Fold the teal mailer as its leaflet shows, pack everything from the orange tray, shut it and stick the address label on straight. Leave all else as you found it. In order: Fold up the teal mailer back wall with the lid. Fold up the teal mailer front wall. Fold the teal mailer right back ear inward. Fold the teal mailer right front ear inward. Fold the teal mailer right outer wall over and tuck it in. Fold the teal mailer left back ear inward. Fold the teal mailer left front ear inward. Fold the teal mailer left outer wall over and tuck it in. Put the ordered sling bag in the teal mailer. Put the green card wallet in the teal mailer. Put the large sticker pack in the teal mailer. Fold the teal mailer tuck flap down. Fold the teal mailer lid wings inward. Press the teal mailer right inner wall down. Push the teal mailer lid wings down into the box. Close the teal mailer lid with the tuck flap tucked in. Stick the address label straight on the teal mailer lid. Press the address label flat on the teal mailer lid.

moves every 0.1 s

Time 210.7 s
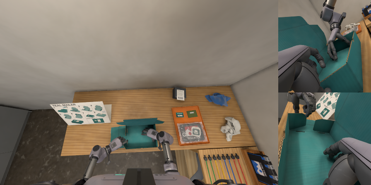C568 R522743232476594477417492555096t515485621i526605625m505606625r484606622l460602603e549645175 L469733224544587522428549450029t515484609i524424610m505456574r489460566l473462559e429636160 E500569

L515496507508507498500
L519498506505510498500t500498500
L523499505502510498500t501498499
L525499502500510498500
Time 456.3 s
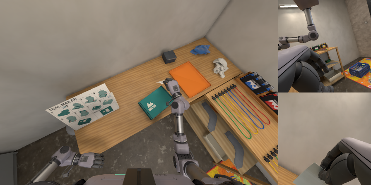C569 R552667338478569569479428566000t515541624i521552625m505552625r489550621l472549610e561653209 L433695192555577467417553485030t515476624i522431625m505430625r487430621l467429610e379604166 E500569

R494505482500493500500
R491508472499488500500
R489511465499485500500
R488511461499483500500
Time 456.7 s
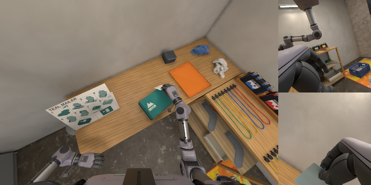C569 R547671324466570563466429561000t515541624i521552625m505552625r489550621l472549610e569652201 L433695192555577467417553485030t515476624i522431625m505430625r487430621l467429610e379604166 E500569

R488511462499483500500
R490509470499486500500
R492506479500490500500
R495503489
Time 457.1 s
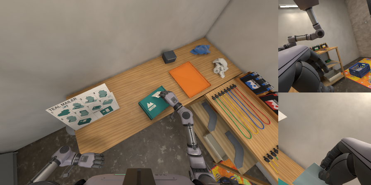C569 R543674312456571556456429555000t515541624i521552625m505552625r489550621l472549610e579649193 L433695192555577467417553485030t515476624i522431625m505430625r487430621l467429610e379604166 E500569

R499501496
hold
R500500500499499500500
R500500500
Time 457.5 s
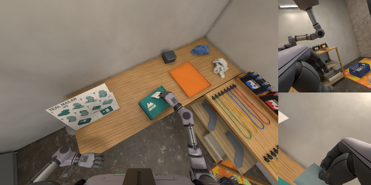C569 R543674312455571554455429555000t515541624i521552625m505552625r489550621l472549610e580649193 L433695192555577467417553485030t515476624i522431625m505430625r487430621l467429610e379604166 E500569

R500500501500500500500
Rt502510497
R500502500
R500510500
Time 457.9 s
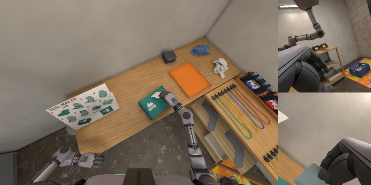C569 R543675312455571555455429555000t515541624i521552625m505552625r489550621l472549610e580649193 L433695192555577467417553485030t515476624i522431625m505430625r487430621l467429610e379604166 E500569

R501518499
R505520494
R509520489501500501500
R511520486502500501500
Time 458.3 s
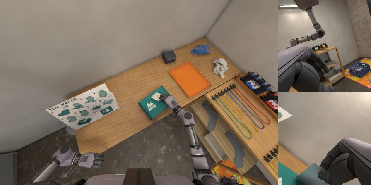C569 R545684309455570556456428554000t515541624i521552625m505552625r489550621l472549610e583648192 L433695192555577467417553485030t515476624i522431625m505430625r487430621l467429610e379604166 E500569

R511521486502500501500
R510522487
R509523489501500502500
R507523492
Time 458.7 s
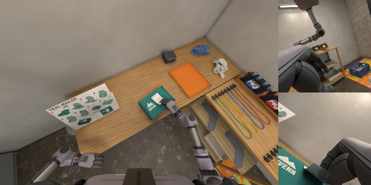C569 R550694303454568557458426553000t515541624i521552625m505552625r489550621l472549610e588645191 L433695192555577467417553485030t515476624i522431625m505430625r487430621l467429610e379604166 E500569

R504521495501500501500
R501512498
R500504500
R500501500
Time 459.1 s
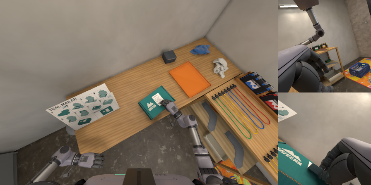C569 R550698303453567558458426552000t515540624i521552625m505551624r489550621l472549610e588646193 L433695192555577467417553485030t515476624i522431625m505430625r487430621l467429610e379604166 E500569

hold
hold
R501500501500498500500
R501501501500497500500
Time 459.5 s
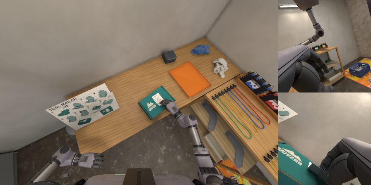C569 R550698303452567557457426551000t515540624i521552625m505551624r489550621l472549610e589646193 L433695192555577467417553485030t515476624i522431625m505430625r487430621l467429610e379604166 E500569

R501501501500497500500
R501500501500497500500m500497499r500498499
hold
hold
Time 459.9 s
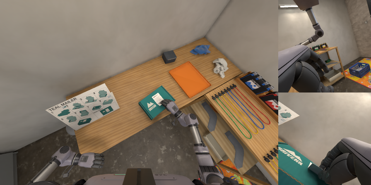C569 R550698303450567556455426550000t515540624i521552625m505551624r489550621l472549610e589646195 L433695192555577467417553485030t515476624i522431625m505430625r487430621l467429610e379604166 E500569

hold
hold
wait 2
R501500501
hold
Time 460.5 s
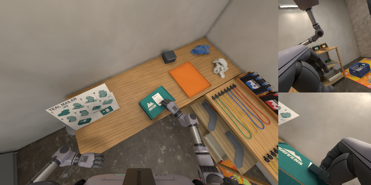C569 R551698303450567556455426550000t515540624i521552625m505551624r489550621l472549610e590646195 L433695192555577467417553485030t515476624i522431625m505430625r487430621l467429610e379604166 E500569

hold
hold
R500501501498498500500t500508497i500494498m500498500r500499500
R499501503496497500500t500503499i500498499m500499500
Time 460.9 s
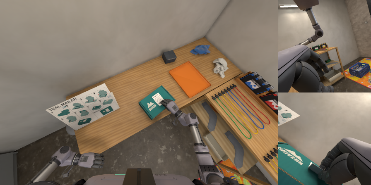C569 R551698303450567554455426550000t515540624i521552625m505551625r489550621l472549610e590646196 L433695192555577467417553485030t515476624i522431625m505430625r487430621l467429610e379604166 E500569

R497500504493497496500t500499500i500501500m500501500r500501500
R496498505490499492500l500501500
R496497505488500490500t500499500i500501500m500501500r500502500l500502500
R495498505488500490500i500501500m500501500r500502500
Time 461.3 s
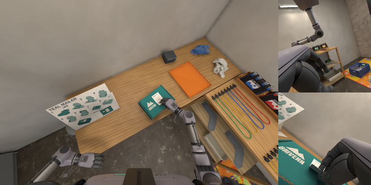C569 R550698304457580541445441559000t515538624i521553625m505552625r489551621l471550610e586647196 L433695192555577467417553485030t515476624i522431625m505430625r487430621l467429610e379604166 E500569

R495498505488500489500t500497500i500503500m500503500r500504500l499504500
R495498505489501489500t500493500i501507500m500508500r499508500l498510501
R495499505489501489500t500488500i501510501m500511501r499508500l497512501
R495500505488500489500t500484500i501512501m500513501r499509500l497512500
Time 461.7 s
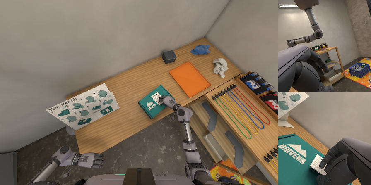C569 R548698306471592527438461568018t515529624i522562625m505562625r488560621l469561610e575651198 L433695192555577467417553485030t515476624i522431625m505430625r487430621l467429610e379604166 E500569

R496501506488500489500t500482499i501512500m500512500r499510501l497513499
R496501505488500489500t501481499i501512500m500512500r499511501
R496502504488500489500t500480498i501511500m500511500r499511501l498511500
R496503504488500489500t500480498i501511500m500511500r499512500l498510500
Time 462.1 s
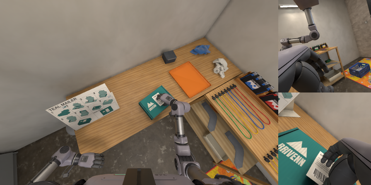C569 R547698308486599509434484573054t516509623i523577626m505577625r487573622l466576610e563653206 L433695192555577467416553485030t515476624i522431625m505430625r487430621l467429610e379604166 E500569

R496504504488500489500t499481498i501511500m500511500r499513500l497513500
R497503504488500489500t499484498i501511500m500511500r499514500l497512499
R498501503489500490500t500494501i501508500m500509500r499512500l498509499
R500501501489500492500t500506503
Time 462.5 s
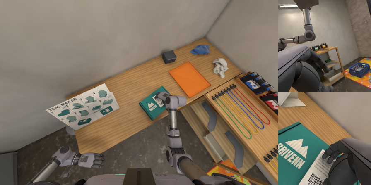C569 R546699308501600493433506574081t515492622i524590626m505586624r485590622l463590609e552653216 L433695192555577467417553485030t515476624i522431625m505430625r487430621l467429610e379604166 E500569

R500502499491500494500t500510503i500502500m500508501
R501502498493500494500m500507501
R502503497495500496500m500508501
R502504496m500507501
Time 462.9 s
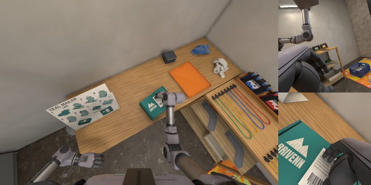C569 R547698308507599485434516573075t515502624i525593625m505590625r485592622l463589609e549652221 L433695192555577467417553485030t515476624i522431625m505430625r487430621l467429610e379605166 E500569

R503505495t500501500m500507501
R503505495
R503504496
R503504495
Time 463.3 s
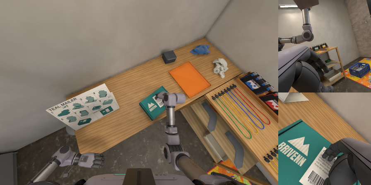C569 R548698307507599485434516573075t515502624i525591626m505595625r485592622l463589609e549652220 L433695192555577467417553485030t515476624i522431625m505430625r487430621l467429610e379605166 E500569

R503504495m500502502
R503503496m500500502
R501495497499502500500m500498502
R499488499500505501500m500497501
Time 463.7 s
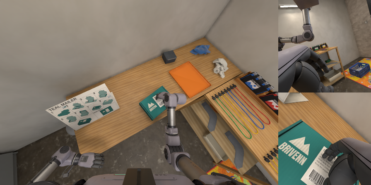C569 R548696306506599485436516575076t515503624i525591626m505595626r485592622l463589609e550652219 L433695192555577467417553485030t515476624i522431625m505430625r487430621l467429610e379604166 E500569

R495491507504504505500m500496500
R491500513508502508500m500497499
R492511511508501508500
R495516506505501506500
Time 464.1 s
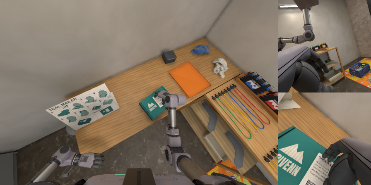C569 R545697310496600494437502578074t515503624i525591626m505592626r485592622l463590609e551652217 L433695192555577467417553485030t515476624i522431625m505430625r487430621l467429610e379604166 E500569

R498515503503501503500
R499511501
R500508499
hold
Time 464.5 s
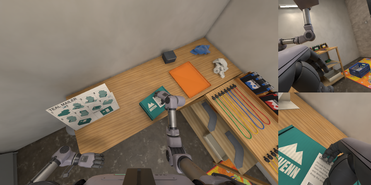C569 R544700312494600497438498578072t515503624i525591626m505589624r485592622l463590609e552653216 L433695192555577467417553485030t515476624i522431625m505430625r487430621l467429610e379605166 E500569

Rm500504502
R501505498
R502498498m500505502
R503490495497500498500
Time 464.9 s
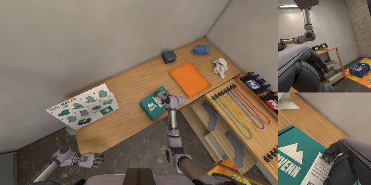C569 R544699311494600496438499578074t515503624i525591626m505592626r485592622l463590609e552653216 L433695192555577467417553485030t515476624i522431625m505430625r487430621l467429610e379605166 E500569

R509487486495500496500m500504501
R515491476493500495500m500499500
R516500475493500495500
R511508483495500496500m500498499
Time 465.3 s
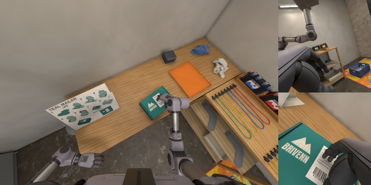C569 R550697302501599488438510578074t515503624i525591626m505592626r485592622l463590609e554653212 L433695192555577467417553485030t515476624i522431625m505430625r487430621l467429610e379604166 E500569

R505511492497500498500
R502509498
R501506499
Rm500501501
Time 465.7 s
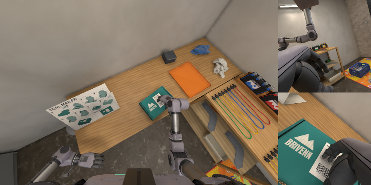C569 R551699301501599488438510578073t515503624i525591626m505590624r485592622l463590609e555653211 L433695192555577467417553485030t515476624i522431625m505430625r487430621l467429610e379605166 E500569

Rm500501502
hold
Rm500502502
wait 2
R501496498m500503502
R502487498
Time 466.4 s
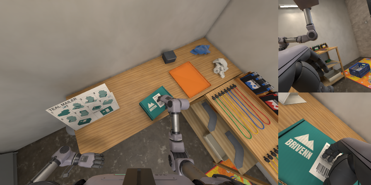C569 R551698300502599487438511578074t515503624i525591626m505592626r485592622l463590609e555653210 L433695192555577467417553485030t515476624i522431625m505430625r487430621l467429610e379605166 E500569

R507476500
R515469501501500501500m500499499
R528470501503500502500m500498499
R537475499504500503500
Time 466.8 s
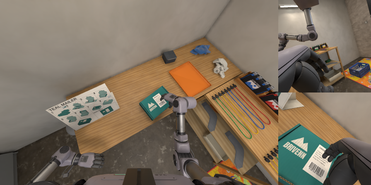C569 R558687301501599489438509578074t515503624i525591626m505592626r485592622l463590609e565653211 L433695192555577467416553485030t515476624i522431625m505430625r487430621l467429610e379604166 E500569

R539480499504500504500
R536482499504500504500
R528485500503500503500
R520489499502500502500
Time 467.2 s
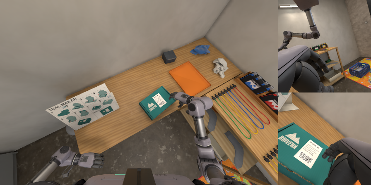C569 R572679301496600495438502578074t515503624i525591626m505591625r485592622l463590609e593645206 L433695192555577467417553485030t515476624i522431625m505430625r487430621l467429610e379604166 E500569

R510494500
hold
hold
hold
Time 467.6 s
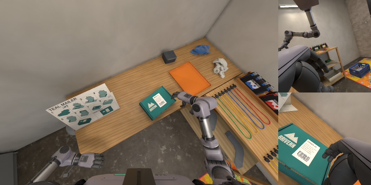C569 R575677301495600496438500578074t515503624i525591626m505591625r485592622l463590609e598642206 L433695192555577467417553485030t515476624i522431625m505430625r487430621l467429610e379604166 E500569

hold
hold
hold
hold
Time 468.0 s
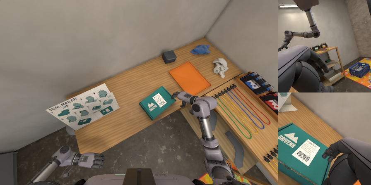C569 R575677301495600496438500578074t515503624i525591626m505591625r485592622l463590609e598643206 L433695192555577467417553485030t515476624i522431625m505430625r487430621l467429610e379604166 E500569

hold
hold
hold
hold
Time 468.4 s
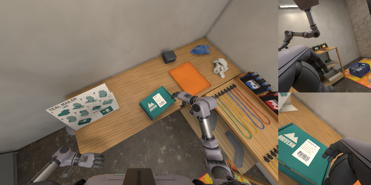C569 R575677301495600496438500578074t515503624i525591626m505591625r485592622l463590609e598643206 L433695192555577467417553485030t515476624i522431625m505430625r487430621l467429610e379604166 E500569

done
